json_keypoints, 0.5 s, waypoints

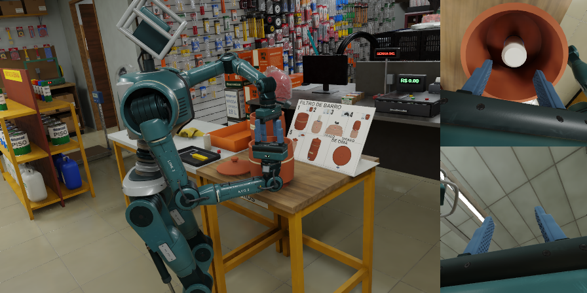R 420 -170 334, -1 1 100, 85 -53 1, 66. L 457 94 209, 0 0 -100, -73 -69 0, 66. Base. Camera 288 -1309 643, -3 95 -31, 99 -1 -11
{"right": {"points": [420.9, -170.9, 213.6, 383.5, -147.2, 333.1, 456.3, -192.6, 334.1]}, "left": {"points": [456.3, 94.1, 329.4, 425.1, 64.1, 209.4, 488.0, 123.4, 209.4]}, "base": [0.0, 0.0, 0.000]}

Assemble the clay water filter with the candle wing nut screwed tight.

{"right": {"points": [420.9, -171.0, 213.8, 383.6, -147.3, 333.3, 456.4, -192.7, 334.3]}, "left": {"points": [456.2, 93.9, 330.0, 432.0, 57.9, 210.1, 480.9, 129.2, 210.0]}, "base": [-0.1, 0.1, 0.000]}
